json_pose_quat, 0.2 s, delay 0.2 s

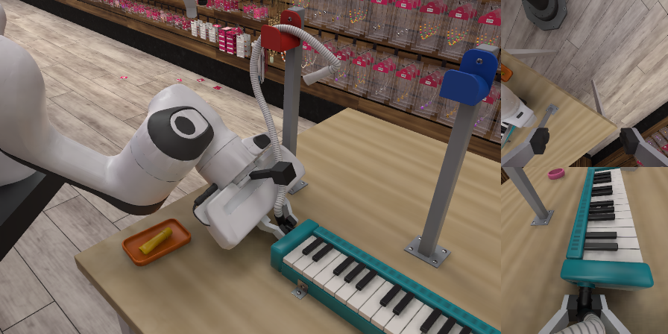R 726 105 849, 72 -34 -60, -52 -84 -15, 14. L 532 424 1114, 0 0 -100, 0 100 0, 80. Camera 737 -425 1312, -10 83 -55, 99 12 -1
{"right": {"position": [0.726, 0.105, 0.849], "rotation": [0.057, 0.852, -0.275, 0.443], "gripper": 0.014}, "left": {"position": [0.532, 0.424, 1.114], "rotation": [0.000, 0.000, 1.000, 0.000], "gripper": 0.080}}

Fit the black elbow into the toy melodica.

{"right": {"position": [0.736, 0.096, 0.849], "rotation": [0.058, 0.850, -0.275, 0.445], "gripper": 0.000}, "left": {"position": [0.532, 0.424, 1.113]}}
